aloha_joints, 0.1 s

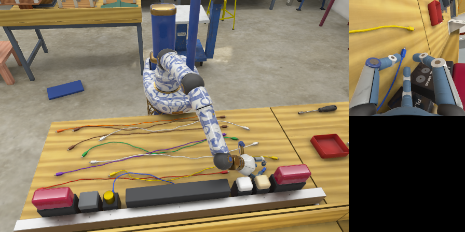R joints -11 71 7 57 -124 -63 119, 612 357 49, -14 81 -57, 78 45 44, 30, tips 0 -23 146, 20 12 147, -20 12 147. Torso joints 526. Base. Camera 1131 -116 962, -69 10 -72, 13 99 2
[-0.198, 1.238, 0.127, 0.995, -2.159, -1.103, 2.074, 0.21, 0.000, -0.023, 0.146, 0.020, 0.012, 0.147, -0.020, 0.012, 0.147, 0.526, 0.000, 0.000, 0.000]

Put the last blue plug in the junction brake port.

[-0.227, 1.275, 0.164, 0.965, -2.179, -1.056, 2.069, 0.22, 0.000, -0.022, 0.146, 0.019, 0.011, 0.147, -0.019, 0.011, 0.147, 0.525, 0.000, 0.000, 0.000]
